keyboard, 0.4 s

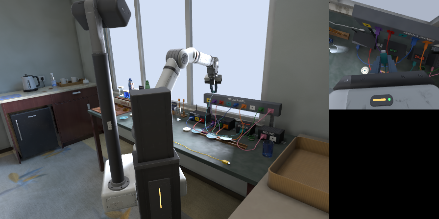R 337 324 1421, 15 93 34, 91 0 -42, 19. Base. Camera 615, -2 30 95, 100 6 0

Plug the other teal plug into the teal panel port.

> d57 f58 w4 e13 x9
